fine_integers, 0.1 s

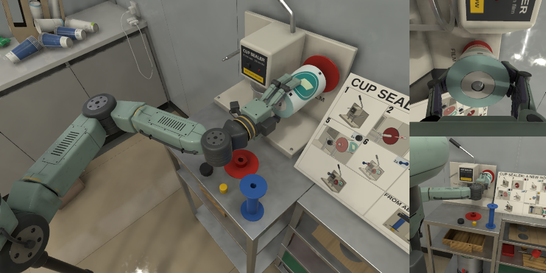R 927 -88 1015, 100 4 0, 0 0 100, 89. Base. Camera 509 -387 1446, 30 59 -75, 81 -58 -13
92656,-8791,101499,11856,12421,12383,8913,0,0,0

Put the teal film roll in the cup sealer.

95156,-8738,101799,11804,12345,12420,7609,20,4,0
